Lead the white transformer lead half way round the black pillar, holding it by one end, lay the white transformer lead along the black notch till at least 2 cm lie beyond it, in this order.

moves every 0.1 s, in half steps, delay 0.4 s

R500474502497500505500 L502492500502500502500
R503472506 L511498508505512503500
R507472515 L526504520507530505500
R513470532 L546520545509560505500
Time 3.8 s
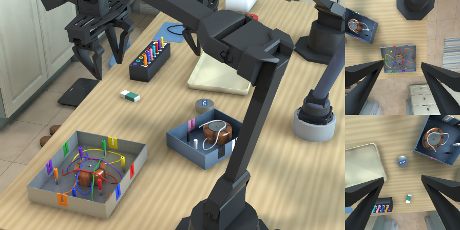C532 R514657567501600501459501409066 L467626481501600500459500409066

R523450553 L564534570511592504497
R530440572 L578554592510616500500
R538446583 L583574608510628496492
R541454589 L585584612507632493500
R541460587 L588590613505634491489
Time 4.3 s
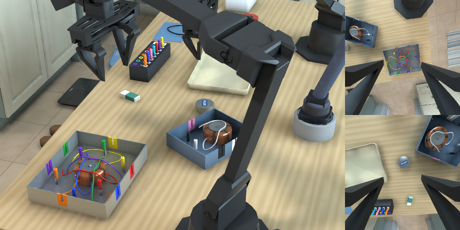C532 R515661569504600503460505409066 L470629485501600501443501418063

R535462575 L588584613507634491500
R528462560 L588574613509632492485
R519462541 L586572614509632492500
L585574612507632493483
L583578610505634491500
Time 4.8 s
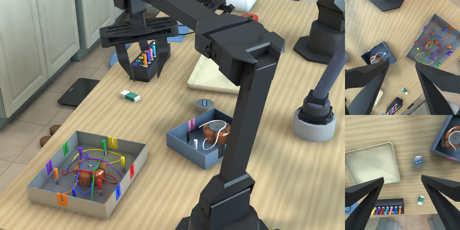C532 R521658583503600502459503409066 L484643505506600503401506490044

L582584604503634491491
L576592593499634492500
L572602579497632494500
L557606553497610496500
L540604522495578497500
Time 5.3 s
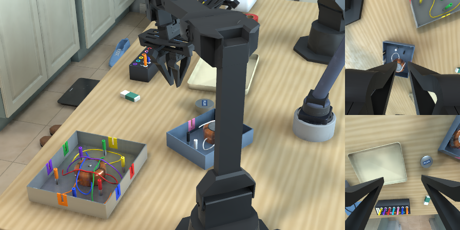C532 R524658589503600502459503409066 L500659526513599497432511573014

L525584502498544498500
L513562492
L507538493
hold
L504508499500502500500
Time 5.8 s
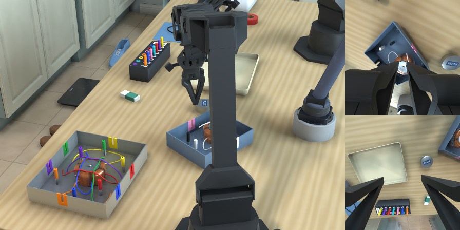C532 R524658589503600502459503409066 L511678537510598484501515599014

hold
hold
hold
hold
L503504504
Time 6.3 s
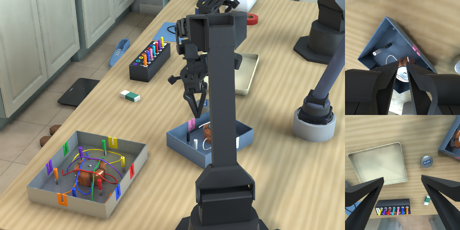C532 R524658589503600502459503409066 L512685535510598483506517598014

L505514505502502502500
L510528509504502501500
L511540508506504501500
L511540508
L509532507
L507518505
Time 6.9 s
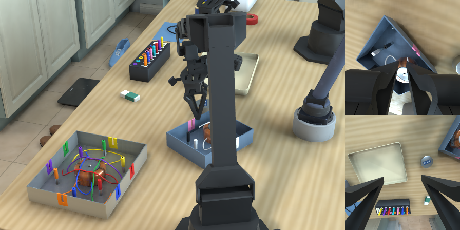C532 R524658589503600502459503409066 L512686536509598483506517598014

hold
hold
L504500501
hold
hold
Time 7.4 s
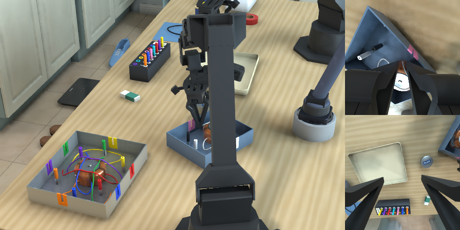C532 R524658589503600502459503409066 L513693537509598485507515599014

L504500501
L506502501502502500496
hold
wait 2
L504500501502500500491
hold
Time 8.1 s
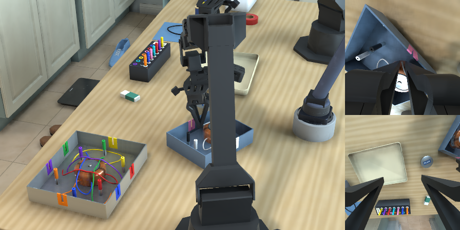C532 R524658589503600502459503409066 L514693537509598485508515599009

L502494502
L495464509508498501500
L486430516512496502500
L477394518517494507500
L465360522523492514500
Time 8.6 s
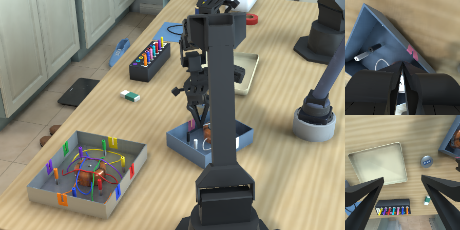C532 R524658589503600502459503409066 L514694537508599485508514599000

L452342518528492522500
L438336514529494528500
L419342513532498533500
L401358516530502534500
L382410522525502528500
L368464524515502520500
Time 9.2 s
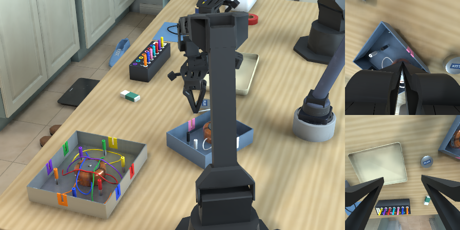C532 R524658589503600502459503409066 L510682538504599490504510599000

L362514525512500512500
L364552524
L381586518505498503500
L400600510502498502500
L428592506500498502500
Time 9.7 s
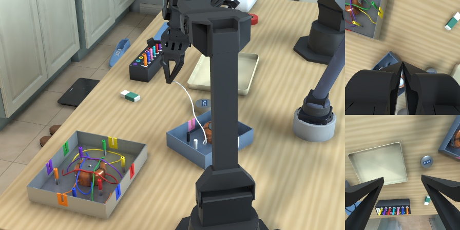C532 R524658589503600502459503409066 L492664541486599502505499600000

L454574502
L474544502
hold
L490506502
hold
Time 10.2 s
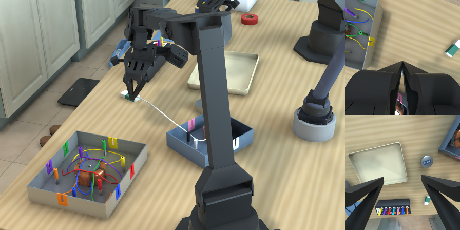C532 R524658589503600502459503409066 L471679543483599504504497600000

L493494497502498502500
L489480486507488503500
L486466466513474504500
L483462432515456504500
L484458401515442504500
